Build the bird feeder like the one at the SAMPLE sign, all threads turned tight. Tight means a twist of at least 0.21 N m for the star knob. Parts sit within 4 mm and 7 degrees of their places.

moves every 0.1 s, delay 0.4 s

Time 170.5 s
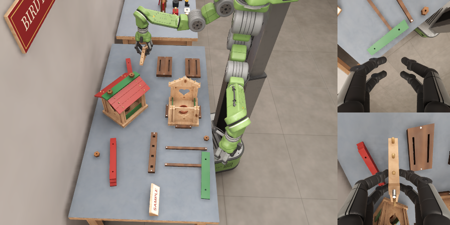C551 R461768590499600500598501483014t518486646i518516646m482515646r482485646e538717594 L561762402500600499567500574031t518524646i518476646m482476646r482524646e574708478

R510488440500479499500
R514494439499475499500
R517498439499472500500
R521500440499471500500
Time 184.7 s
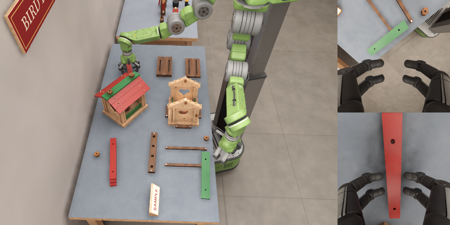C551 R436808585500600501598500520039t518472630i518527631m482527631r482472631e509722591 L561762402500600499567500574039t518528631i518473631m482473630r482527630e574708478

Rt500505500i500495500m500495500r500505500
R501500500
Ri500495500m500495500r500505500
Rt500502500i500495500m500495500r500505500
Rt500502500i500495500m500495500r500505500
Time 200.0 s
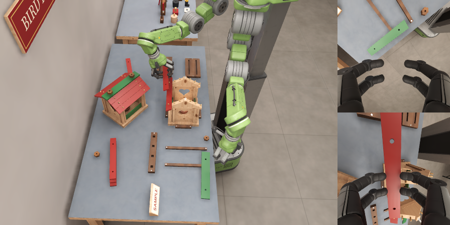C551 R497762528541591501591459501025t518478630i518520630m482520630r482479630e532710577 L561762402500600499567500574039t518528631i518473631m482473630r482527630e574708478

R515506479
R510509489499501499500
R506508496
R503504501
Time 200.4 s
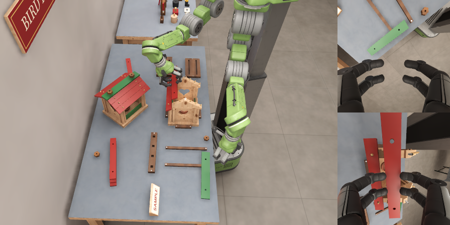C551 R508757508549587499587451498025t518478630i518520630m482520630r482479630e529707567 L561762402500600499567500574039t518528631i518473631m482473630r482527630e574708478

hold
R501500501
hold
hold
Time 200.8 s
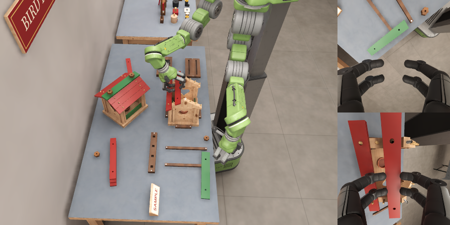C551 R512761503550587499587450497025t518478630i518520630m482520630r482479630e529712564 L561762402500600499567500574039t518528631i518473631m482473630r482527630e574708478

hold
hold
hold
hold
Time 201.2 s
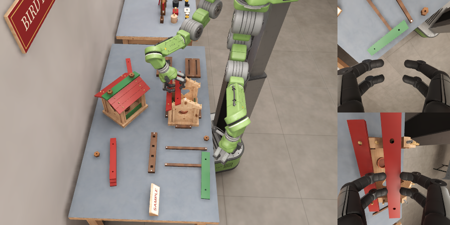C551 R512761503550587498587450497025t518478630i518520630m482520630r482479630e530712564 L561762402500600500567500574039t518528631i518473631m482473630r482527630e574708478

hold
R502500502500500499500
R503501502500500498500
R503503502
R503503501500500499500e500499500
R503503501e500499500
R503503501e501502500
R503504501e502504501
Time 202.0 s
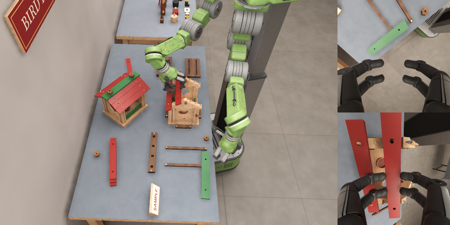C551 R513761504551586498586449497025t518478630i518520630m482520630r482479630e529713564 L561762402500600500567500574039t518528631i518473631m482473630r482527630e574708478

R503504501e501502500
R503504501
R503503501
hold
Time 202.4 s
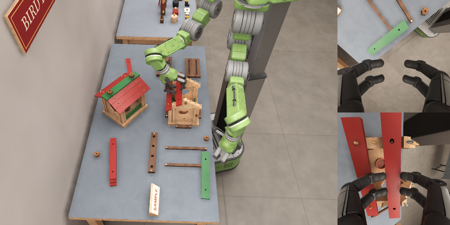C551 R514763504552585498585448497025t518478630i518520630m482520630r482479630e530713564 L561762402500600500567500574039t518528631i518473631m482473630r482527630e574708478

hold
R501500502t500503498i500494497m500494497r500507497
Rt500501499i500498499m500498499r500502499
Rt500499500i500501500m500501500r500499500
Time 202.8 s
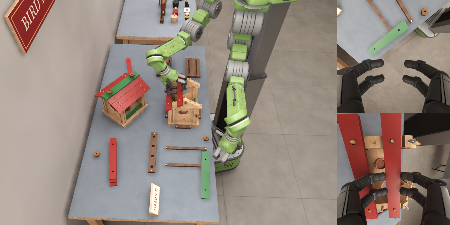C551 R514765503552585498585448497025t518479630i518520630m482520630r482479630e530714565 L561762402500600500567500574039t518528631i518473631m482473630r482527630e574708478

Rt500498500
Rt500497500i500503500m500503500r500498500
Rt500497500i500503500m500503500r500497500
Rt500497500i500504500m500504500r500496500
Ri500504500m500504500
R501499501t500498501r500498501
Rt500499501i500502501
R498495501
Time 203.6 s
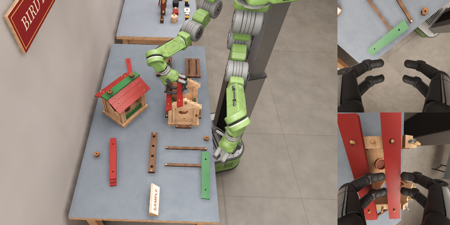C551 R515765504552585498585448497030t518476629i518522630m482522630r482477630e530714565 L561762402500600500567500574039t518528631i518473631m482473630r482527630e574708478

R495490503
R491487511500500501500
R487487520500499502500m500501501
R482493533500499503500
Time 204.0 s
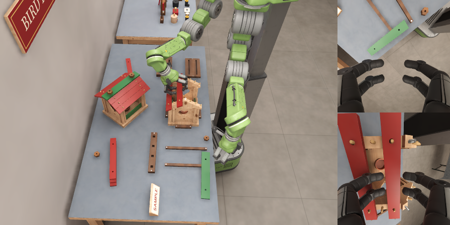C551 R515765503552585498585448497036t518473630i518526630m482526630r482474630e530714565 L561762402500600500567500574039t518528631i518473631m482473630r482527630e574708478

R477501544500498505500
R473510551500497506500
R469516554501496507500
R466519554501496509500
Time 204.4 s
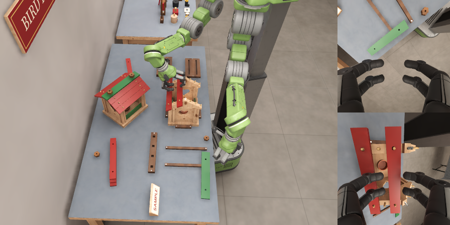C551 R510760508551586498586449498037t518473630i518526631m482526630r482474631e530710567 L561762402500600500567500574039t518528631i518473631m482473630r482527630e574708478

R464520553500496510500
R463521551500495510500
R461521551500495511500
R459521549500495511500
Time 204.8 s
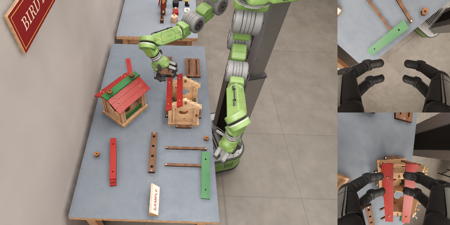C551 R499764529543590500590457501037t518473630i518526631m482527631r482474631e532708577 L561762403500600500567500574039t518528631i518473631m482473630r482527630e574708478

R458521548500496511500
R456520546499496511500
R454521545499496511500
R452522543499496511500
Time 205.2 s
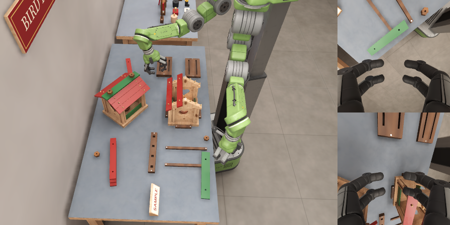C551 R482773551530595501595470507037t518473630i518526631m482527631r482474631e532712584 L561762402500600500567500574039t518528631i518473631m482473630r482527630e574708478

R452523540499496510500
R453526537499496509500
R456529533500497508500
R465531525500498507500
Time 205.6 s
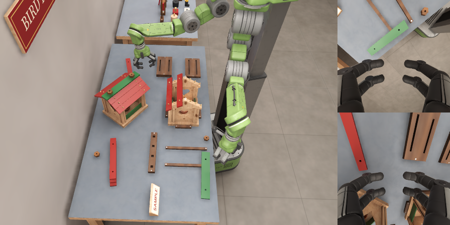C551 R463782571516599501598484513037t518473630i518526631m482527631r482474631e528717588 L561762402500600500567500574039t518528631i518473631m482473630r482527630e574708478

R474531517499499505500
R485525510
R494516504500500503500
R499508500
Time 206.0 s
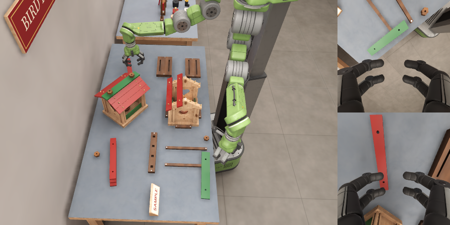C551 R443794587505600501598495519037t518473630i518526631m482527631r482474631e515718592 L561762402500600500567500574039t518528631i518473631m482473630r482527630e574708478

hold
hold
hold
hold
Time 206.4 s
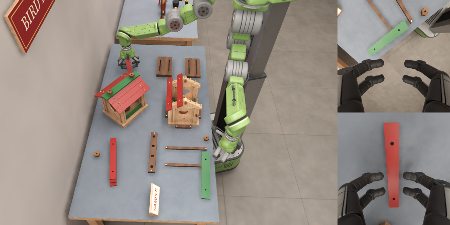C551 R435805592501600500598499520037t518473630i518526631m482527631r482474631e508719594 L561762403500600499567500574039t518528631i518473631m482473630r482527630e574708478

hold
hold
R501499501
hold
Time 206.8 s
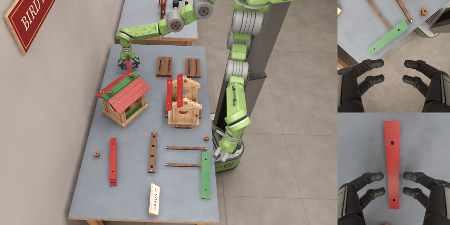C551 R435805592500600500598500520037t518473630i518526631m482527631r482474631e508719594 L561762402500600499567500574039t518528631i518473631m482473630r482527630e574708478

hold
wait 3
R501503501
R501507501
R501512500
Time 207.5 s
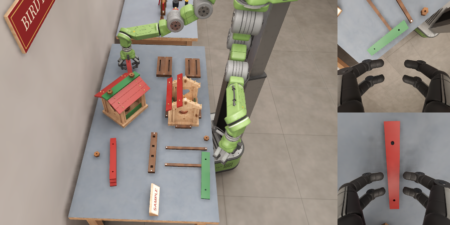C551 R435805592500600500598500519037t518473630i518526631m482527631r482474631e509719594 L561762402500600499567500574039t518528631i518473631m482473630r482527630e574708478

R501515500
R501513500
R501509501
R501504501
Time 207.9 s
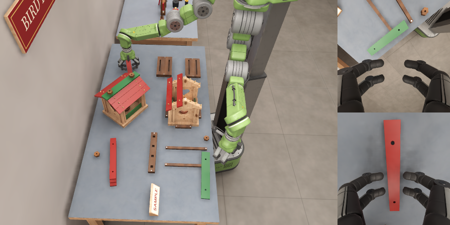C551 R435807592500600500598500519037t518473630i518526631m482527631r482474631e508719594 L561762402500600499567500574039t518528631i518473631m482473630r482527630e574708478

hold
hold
Rt500505500i500495500m500495500r500505500
hold
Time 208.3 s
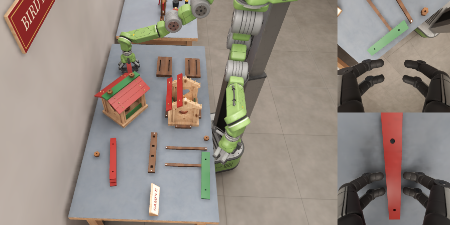C551 R435813592500600500598500519037t518473630i518526631m482527631r482474631e506720594 L561762402500600499567500574039t518528631i518473631m482473630r482527630e574708478

Rt500505500i500495500m500495500r500505500
Ri500495500m500495500r500505500
Rt500498500i500498499m500498499r500502499
Rt500501498i500494497m500494497r500505497
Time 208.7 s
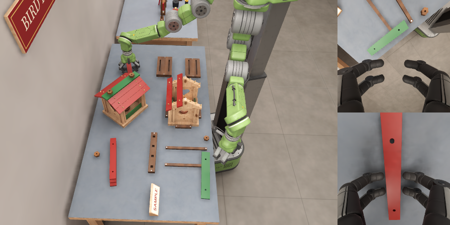C551 R435813592500600500598500519032t518476630i518524631m482525631r482476631e506720594 L561762402500600499567500574039t518528631i518473631m482473630r482527630e574708478

Rt500504497i500491495m500491495r500509495
Rt500506497i500490495m500490495r500511495
hold
Ri500492497m500491497
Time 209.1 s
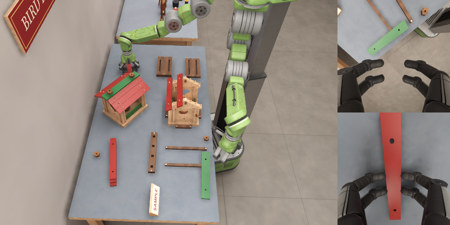C551 R435813592500600500598500519029t518477631i518522631m482522631r482478631e506720594 L561762402500600499567500574039t518528631i518473631m482473630r482527630e574708478

hold
hold
R501495500
R503489499
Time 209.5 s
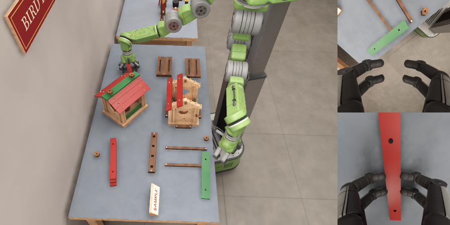C551 R435813592500600500598500519026t518478629i518520629m482521630r482479630e506720594 L561762402500600499567500574039t518528631i518473631m482473630r482527630e574708478

R510481495500501499500
R517473489500501498500
R528470480501501496500
R538469472501502494500
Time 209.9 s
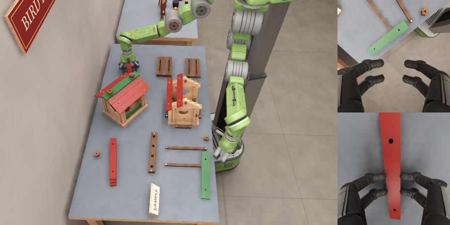C551 R435811592500600500598500519026t518478630i518520630m482520630r482479630e506720594 L561762402500600499567500574039t518528631i518473631m482473630r482527630e574708478

R543470465501503493500
R544472461501503492500
R544474459501504491500
R543474458501504490500
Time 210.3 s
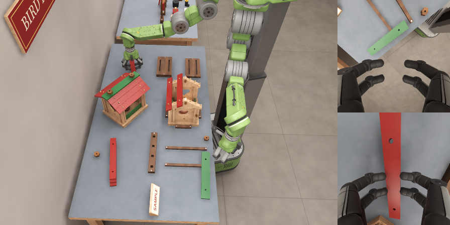C551 R444800585503600501598496518026t518478630i518520630m482520630r482479630e515721592 L561762403500600499567500574039t518528631i518473631m482473630r482527630e574708478

R541474456501504489500
R540475455501504488500
R538475453500504488500
R537474452500505489500
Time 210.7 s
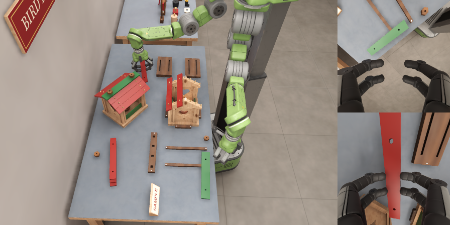C551 R463788568514599502598486512026t518478630i518520630m482520630r482479630e527720588 L561762402500600500567500574039t518528631i518473631m482473630r482527630e574708478

R535474451500505489500
R533475450500504490500
R531475448500504490500
R530476447499504491500
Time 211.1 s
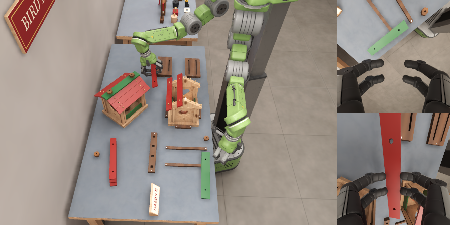C551 R480777547529596502595471506026t518478630i518520630m482520630r482479630e530716583 L561762402500600499567500574039t518528631i518473631m482473630r482527630e574708478

R527481449499503492500
R524487453499502494500
R519496464499502496500
R515504475499502497500
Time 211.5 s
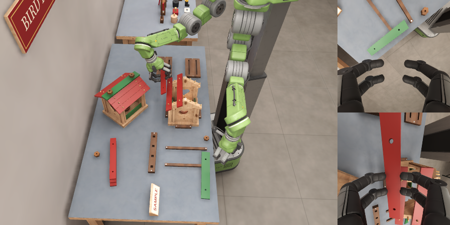C551 R494766525542591501591458500026t518478630i518520630m482520630r482479630e528711574 L561762402500600499567500574039t518528631i518473631m482473630r482527630e574708478

R510508487
R506508496
R503505501
Re499483499
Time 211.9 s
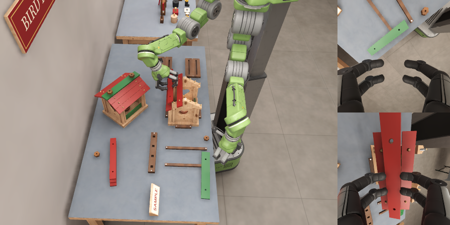C551 R503762506549587499587451497026t518478630i518520630m482520630r482479630e525710564 L561762402500600500567500574039t518528631i518473631m482473630r482527630e574708478

Ri500493498r500511494e498481498
Re498481498
hold
R501499501
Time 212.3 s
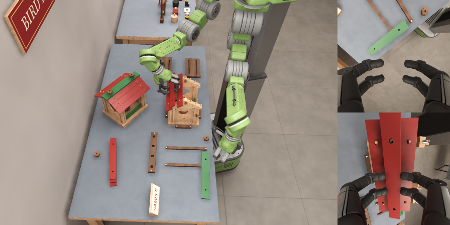C551 R505765504550587498587450497026t518478630i518520630m482520630r482479630e525713562 L561762402500600499567500574039t518528631i518473631m482473630r482527630e574708478

hold
hold
hold
hold
hold
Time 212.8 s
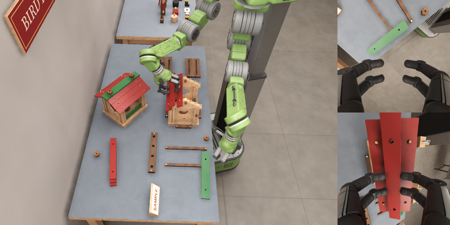C551 R505765504550587498587450497025t518478630i518520630m482520630r482479630e526713562 L561762402500600500567500574039t518528631i518473631m482473630r482527630e574708478

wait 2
R501499501500500501500
R501499501500500504500
R502500501500500506500
R502500501500500507500e508500504 Le500501499
R502500501500500507500
R502499501500501507500
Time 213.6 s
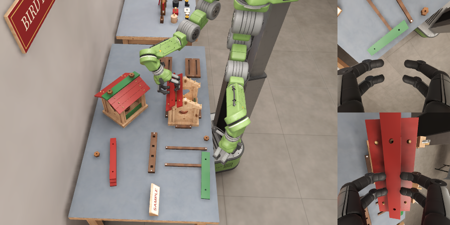C551 R505765504549587498587451497026t518478630i518520630m482520630r482479630e526713563 L561762402500600500567500574039t518528631i518473631m482473630r482527630e574708478

R503501502500501505500
R503503501500500503500
R503504501
R503504501
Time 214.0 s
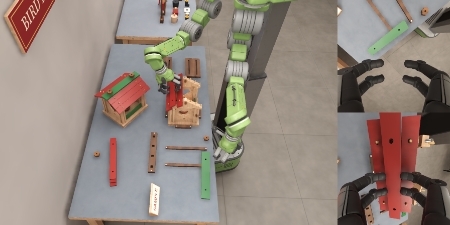C551 R505765504539592498592461497026t518478630i518520630m482520630r482479630e529714564 L561762402500600500567500574039t518528631i518473631m482473630r482527630e574708478

R503504501
R504504501
hold
R501499501t500504498
